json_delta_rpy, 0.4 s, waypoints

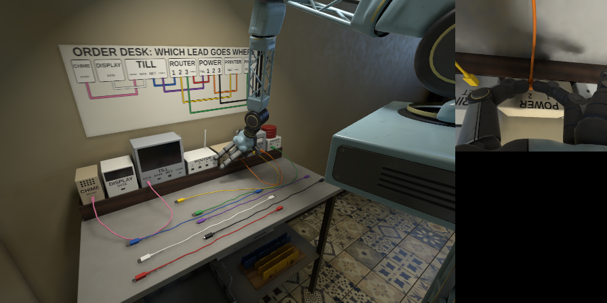R 760 -178 898, 47 -8 -88, 15 99 0, 5, tips 0 -16 157, 30 126 155, 0 12 161, -30 126 155. Base. Camera 67 530 1366, 68 -62 -40, -68 -73 -2

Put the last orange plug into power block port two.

{"arm": {"position": {"x": -2.8, "y": -0.1, "z": 6.0}, "rotation": {"roll": 0.6, "pitch": -0.2, "yaw": -0.5}, "grip": 0.05, "thumb": {"thumb_x": 0.0, "thumb_y": -2.7, "thumb_z": -0.1}, "index": {"index_x": 0.0, "index_y": -0.3, "index_z": 0.2}, "middle": {"middle_x": 0.0, "middle_y": 1.0, "middle_z": 0.0}, "ring": {"ring_x": 0.0, "ring_y": 2.0, "ring_z": -1.8}}, "base": {"forward": 0.3, "left": 0.0, "turn_left": 0.0}}
